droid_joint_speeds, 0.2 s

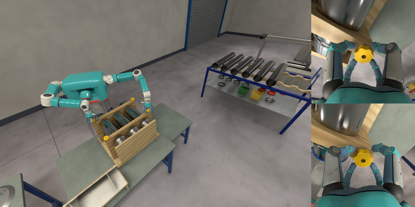R joints 101 15 -93 89 100 -70 167, 371 51 505, 0 -1 -100, 24 -97 1, 55, tips 0 -34 123, 34 0 123, 0 34 123, -34 0 123. L joints 45 98 -63 83 -76 72 -167, 372 632 507, 0 0 -100, -95 -30 0, 51, tips 0 33 122, 32 0 122, 0 -32 122, -33 0 123. Torso joints 583. Base. Camera 1409 535 1464, -76 13 -64, 21 98 -4

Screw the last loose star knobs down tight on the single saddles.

[0.00, 0.00, 0.00, 0.00, 0.00, 0.00, 0.00, 0.56, 0.000, 0.000, 0.000, 0.000, 0.000, 0.000, 0.000, 0.000, 0.000, 0.000, 0.000, 0.000, -0.01, -0.01, 0.00, -0.02, 0.00, -0.01, -0.01, 0.57, 0.000, 0.010, 0.005, 0.004, 0.000, 0.005, 0.000, 0.002, 0.005, 0.000, 0.000, 0.000, 0.000, 0.000, 0.000, 0.00]
